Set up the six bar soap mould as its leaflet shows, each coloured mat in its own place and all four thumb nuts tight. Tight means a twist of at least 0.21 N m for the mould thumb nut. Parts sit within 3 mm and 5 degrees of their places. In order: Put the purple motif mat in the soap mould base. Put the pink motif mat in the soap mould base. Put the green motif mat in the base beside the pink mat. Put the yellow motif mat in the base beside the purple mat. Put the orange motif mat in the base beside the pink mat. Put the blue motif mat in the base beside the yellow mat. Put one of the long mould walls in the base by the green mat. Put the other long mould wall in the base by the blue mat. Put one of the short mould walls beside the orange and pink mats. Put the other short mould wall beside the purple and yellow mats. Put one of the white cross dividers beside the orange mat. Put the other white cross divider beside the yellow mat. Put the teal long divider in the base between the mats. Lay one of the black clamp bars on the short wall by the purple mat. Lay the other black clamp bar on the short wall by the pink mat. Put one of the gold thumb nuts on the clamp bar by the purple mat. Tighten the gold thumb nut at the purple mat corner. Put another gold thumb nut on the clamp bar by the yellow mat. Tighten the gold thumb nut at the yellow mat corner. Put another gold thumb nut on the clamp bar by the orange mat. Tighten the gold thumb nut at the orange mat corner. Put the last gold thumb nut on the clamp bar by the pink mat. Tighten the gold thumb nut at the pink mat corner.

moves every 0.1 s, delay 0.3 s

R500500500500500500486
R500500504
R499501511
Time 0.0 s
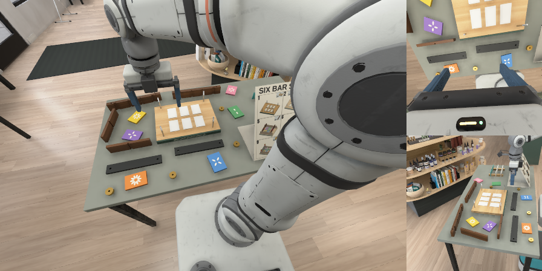C553 R469582343501600500598500519110e534512278

R498508526
R497517541
R496527553
R496536559
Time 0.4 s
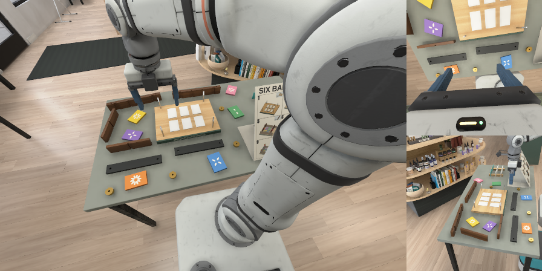C553 R469583345500600500598500519097e533512279

R496540556
R497539546
R498531530
R499521515
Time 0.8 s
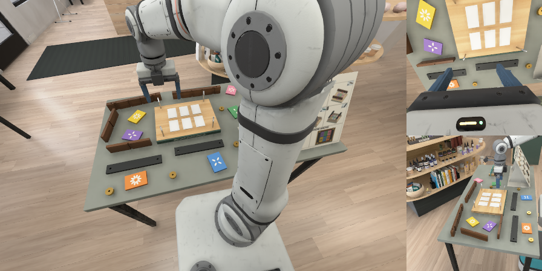C553 R468595368501600499598500519096e523514293

R500511505
hold
hold
hold
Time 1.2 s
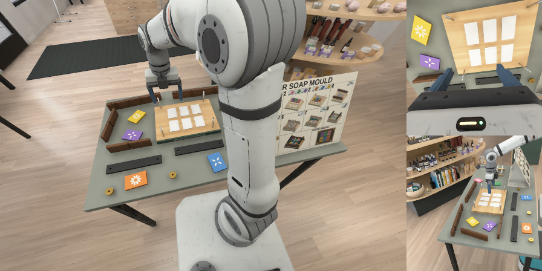C553 R467607378501600499598500519096e516518305

R499500499
R493500498500502500500
R484500495500504500500
R469500489500507500500
R456503484500510500500
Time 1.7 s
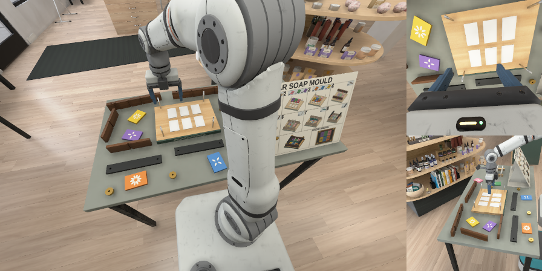C553 R467607378500600499598500519096e516518305

R445511481500512500500
R441520479500513501500
R439531478500514501500
R441538479500514501500
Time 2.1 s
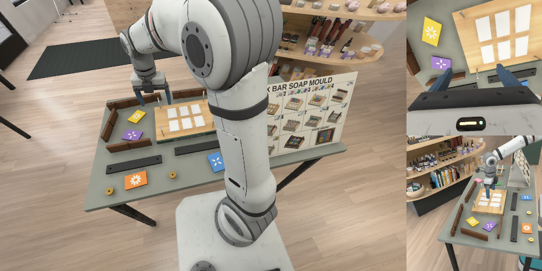C553 R452608373501600500600499507096e511520306

R449541483500511500500
R461537487500508501500
R477527492500505501500
R490517496500503501500
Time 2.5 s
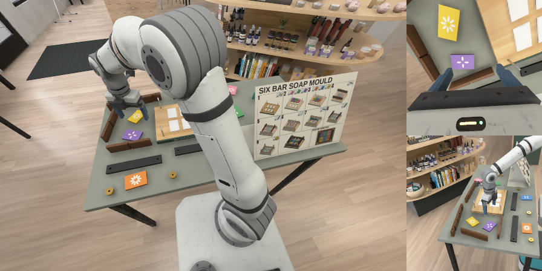C553 R428621365501600500599499488096e497526309

R497508499
hold
hold
hold
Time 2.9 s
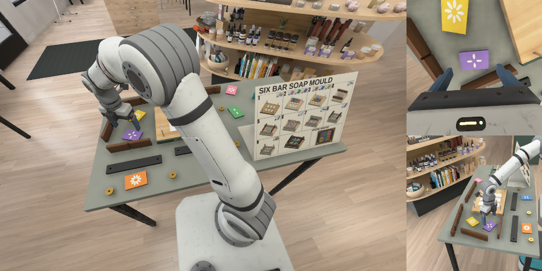C553 R420631362501600500598499481096e487531312

R501503500
R501508500
R500515501
R500520501
R501524500
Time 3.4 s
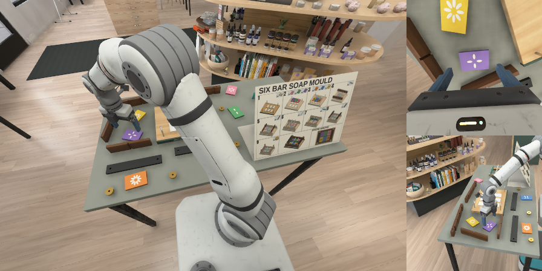C553 R420632362500600500598500481096e487532312

R501523500
R500517500
R500511500
R500505500
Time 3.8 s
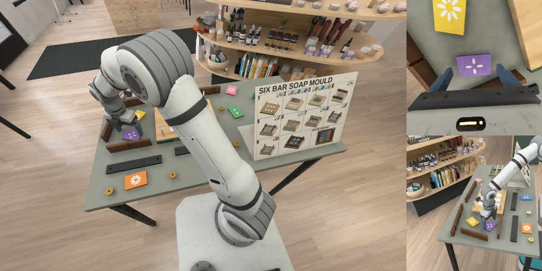C553 R420639362500600500598500481096e485534314

hold
hold
R500500500500500500460
R500500500500500500460
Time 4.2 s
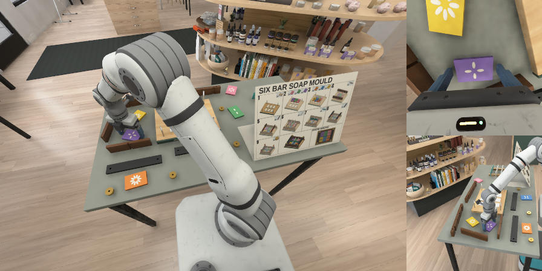C553 R420645362500600500598500481096e483536315

R500500500500500500460
R500499500500500500460
R500499499500500500460
R500500499500500500490
R500500500500500500490
R500500500500500500490
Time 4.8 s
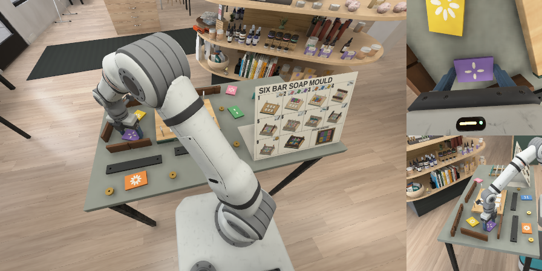C553 R420645362500600500598500481081e483536315

hold
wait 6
R500492500
R500484500
R501472500
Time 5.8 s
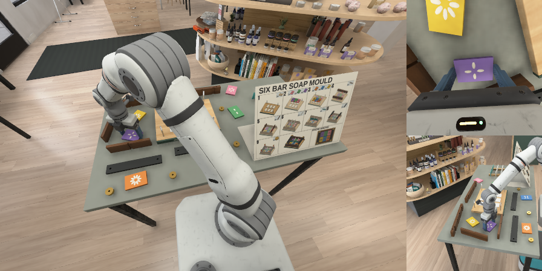C553 R420645362500600500598500481080e483536315

R501464500
R506462502500504500500
R514467505500509499500
R527479512500517500500
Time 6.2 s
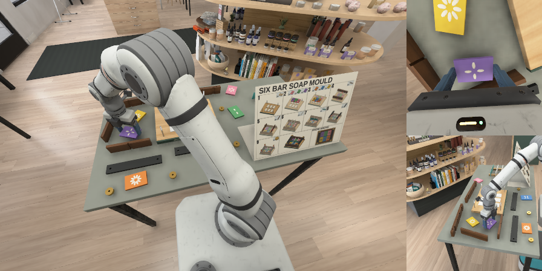C553 R420639362500600500598500481080e485534314

R539491518500525500500
R549498525500532500500
R553499531500536500500
R552499537500538500500
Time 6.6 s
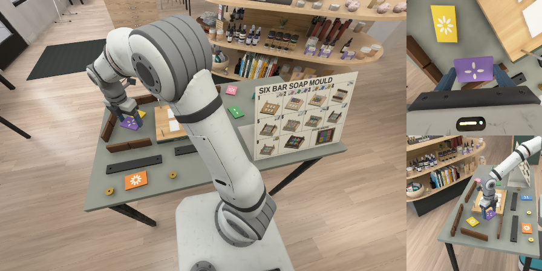C553 R426626364500600500595500469080e492529311

R549500540500538499500
R544504541500535499500
R537508539500531499500
R527516531500524500500
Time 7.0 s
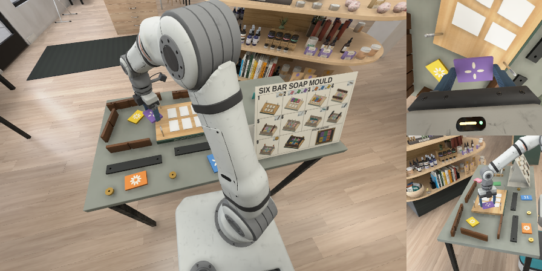C553 R446625376500600500569500427080e502525314

R516522521501516500500
R508521510501508500500
R502514503
R500507499
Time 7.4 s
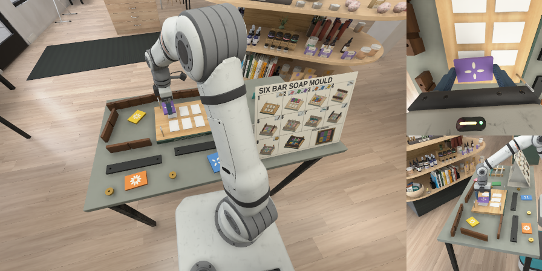C553 R462630393500600499528499404080e506528322

hold
R500500500
hold
hold
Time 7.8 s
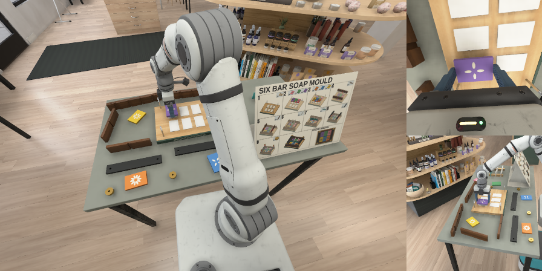C553 R463635394500600500523500403080e505530326

R500503500
R500507500
R500510500
R500510499
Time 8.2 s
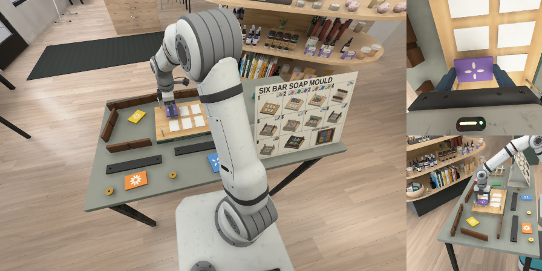C553 R463635395500600500524500403080e505530326

R500506499
hold
hold
R500500500500500500514
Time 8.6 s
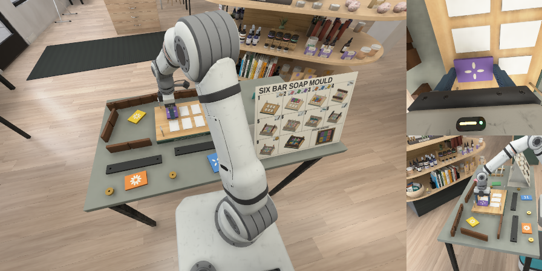C553 R463639394500600500524500403080e504531327

R500500500500500500505
hold
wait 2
R501500500
hold
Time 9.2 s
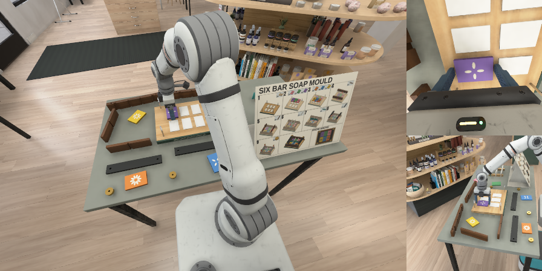C553 R463639394500600500524500403087e504531327

hold
hold
hold
hold
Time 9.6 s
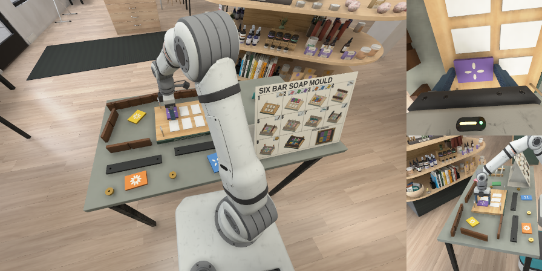C553 R464640394500600500524500403085e504531327

R500498500
R500494500e500494500
R500488500e499487500
R500481500e499481501
R500476499e500478499
R500473500e501477498
R500474500e501477498
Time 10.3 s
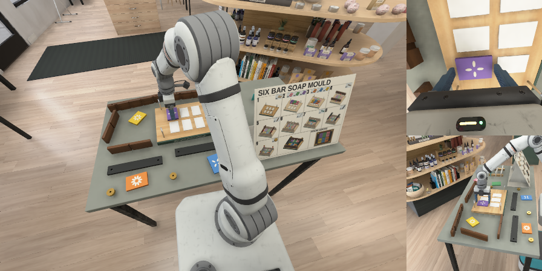C553 R463639395500600500524500403085e504532327

R500476500e500478500
R500478500e500478500
R500478500e500478500
R500478500e500478500
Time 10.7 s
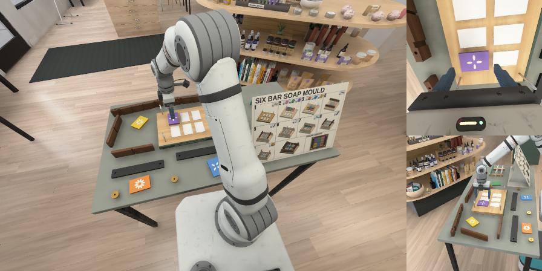C553 R463638394500600500524500403085e505532326

R500478500e500478500
R500479500e499479500
R500480500e499479500
R500479500e500479500
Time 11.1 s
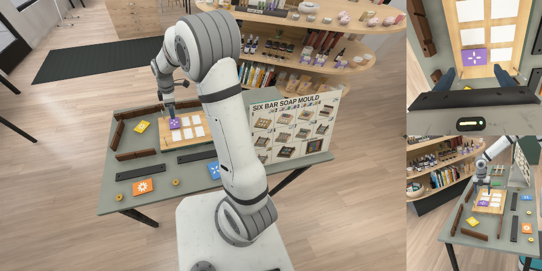C553 R463638394500600500524500403085e505532326

R500479499e500479500
R500479499e500479500
R500480500e499479501
R500483500e499480502
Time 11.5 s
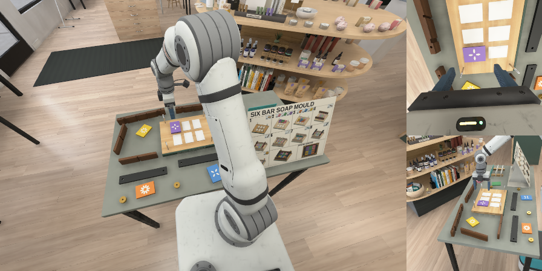C553 R463638394500600500524500403085e505532326

R500489500e498485502
hold
hold
hold
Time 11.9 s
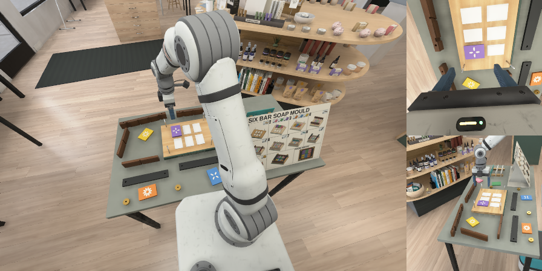C553 R463639394500600500524500403085e504532327

hold
hold
R506499504500501500511
R513499508500502500500
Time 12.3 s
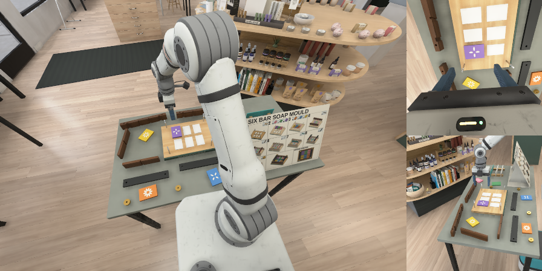C553 R463640394500600500524500403085e504531327

R526499516500505500500
R536500523500507500500
R545500530500509500500
R550500533500510500500
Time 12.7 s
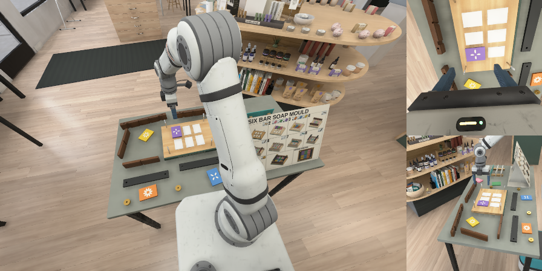C553 R467639397500600500522500402085e505531328

R552499534500510499500
R553500533500510499500
R553501533500510500500
R553503534501511500500
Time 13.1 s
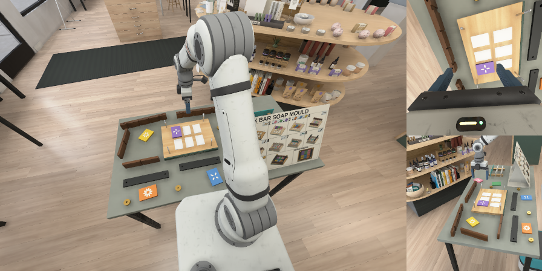C553 R483640407500600499510499401096e512533333

R552510534501511499500
R552519534500510499500
R552530534500510500500
R553537534500510500500
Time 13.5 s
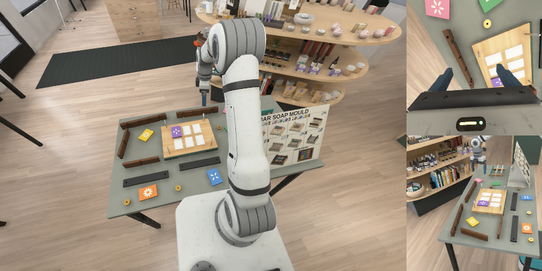C553 R507640423500600499493499400096e521537342

R552540533501510499500
R549541531501510499500
R540539526501508500500
R530535520501506500500
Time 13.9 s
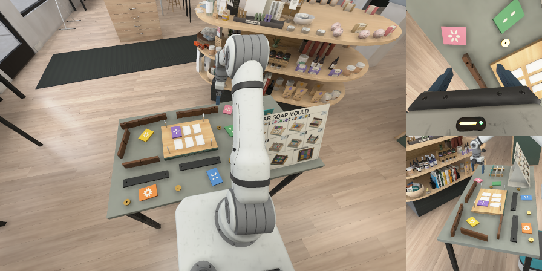C553 R529653437500600499479499402096e530549354

R517525512
R508515505500502499500
R502506501
hold
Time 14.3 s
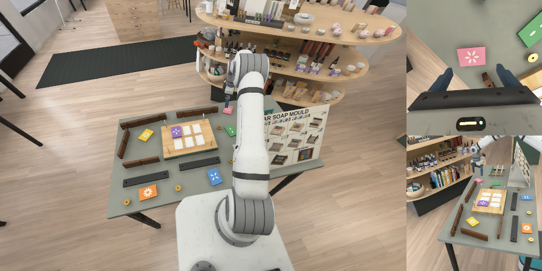C553 R544669447500600499469499405096e539564365

hold
hold
R500503500
R500508499501499501500
